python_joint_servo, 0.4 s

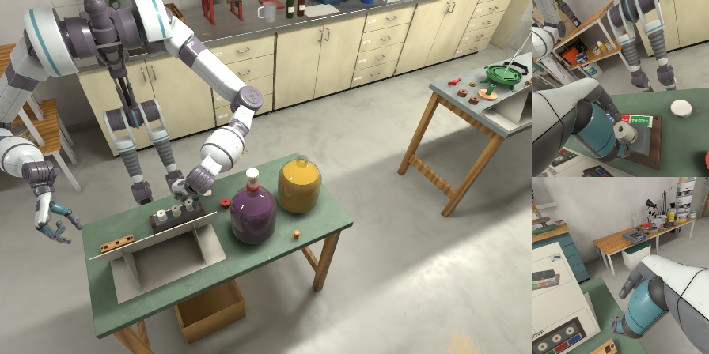R joints -9 47 -2 127 11 -51 96, 543 -346 163, 46 47 -75, 72 -70 0, 24, tips 21 27 153, 22 89 155, 8 54 93. L joints 61 34 -68 91 94 -91 -95, 541 85 102, 0 0 -100, 82 57 0, 25, tips 21 -27 153, 22 -89 154, 9 -55 86. Torso joints 549. Base. Camera 1442 -16 1185, -60 31 -74, 45 89 1
right.servo_j([-0.153, 0.818, -0.030, 2.211, 0.199, -0.882, 1.668])
right.gripper.move(0.024)
right.move_thumb(0.021, 0.027, 0.153)
right.move_index(0.022, 0.089, 0.155)
right.move_middle(0.008, 0.054, 0.093)
left.servo_j([1.061, 0.597, -1.183, 1.580, 1.642, -1.586, -1.663])
left.gripper.move(0.025)
left.move_thumb(0.021, -0.027, 0.153)
left.move_index(0.022, -0.089, 0.154)
left.move_middle(0.009, -0.055, 0.086)
torso.move(0.549)
base.move(0.000, 0.000, 0.000)

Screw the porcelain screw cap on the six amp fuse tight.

right.servo_j([-0.153, 0.817, -0.030, 2.212, 0.197, -0.883, 1.668])
left.servo_j([0.891, 0.751, -1.045, 1.787, 1.465, -1.151, -0.957])
left.gripper.move(0.023)
left.move_thumb(0.021, -0.028, 0.153)
left.move_index(0.022, -0.088, 0.154)
left.move_middle(0.008, -0.055, 0.091)
